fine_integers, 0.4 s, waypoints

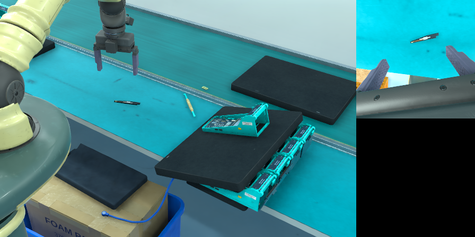R 597 191 126, 0 0 -100, 38 -92 0, 110. Camera -338 -719 836, 67 48 -57, 58 -81 0
59695,19056,12626,-30777,-6121,-13,11000

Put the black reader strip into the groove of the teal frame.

60149,16700,4673,-30394,-7809,-70,11000
